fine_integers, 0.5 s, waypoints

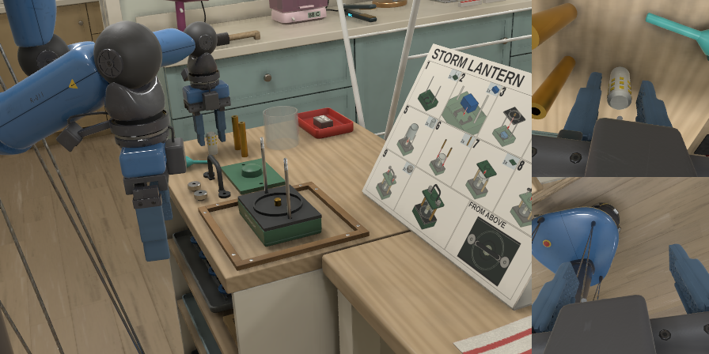R 312 -334 160, 1 0 -100, 0 -100 0, 94. L 380 324 39, 0 0 -100, -97 -25 0, 38. Base. Camera 404 -1068 539, 6 91 -40, 99 -10 -8
31191,-33413,16001,31368,40,164,9400,38013,32432,3922,-24799,19234,37,3775,0,0,0

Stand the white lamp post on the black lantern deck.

31260,-33414,16077,31415,3,10,9400,38001,32430,3778,-24855,19195,-50,975,-13,-5,4
